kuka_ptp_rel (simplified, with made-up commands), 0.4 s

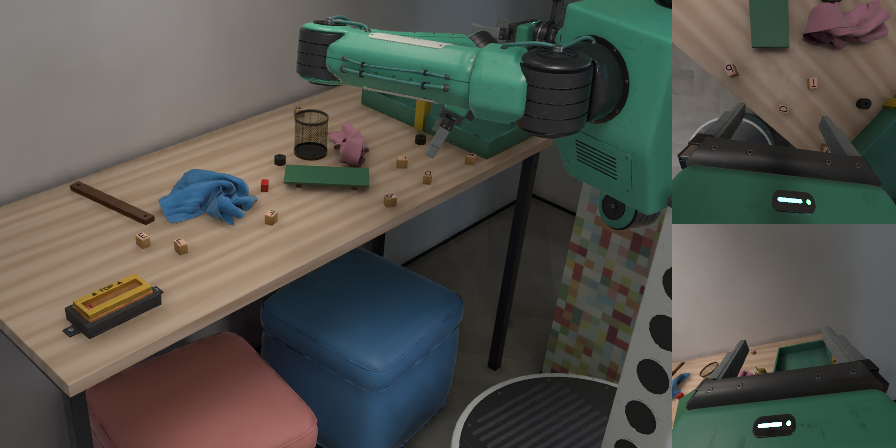R joints 12 -9 8 126 25 -57 162, 635 -206 995, 96 27 -7, 26 -96 -14, 110. L joints 85 24 -102 119 -115 96 138, 480 78 849, 28 24 -93, 65 -76 0, 110. Torso joints 584. Base. Camera -691 1236 1648, 67 -52 -53, -59 -80 4

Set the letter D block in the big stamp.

R: PTP_REL {A1 -0.08, A2 0.02, A3 0.00, A4 -0.05, A5 0.07, A6 0.12, A7 -0.06}
L: PTP_REL {A1 0.29, A2 -0.16, A3 -0.47, A4 -0.07, A5 -0.70, A6 0.34, A7 -0.16}
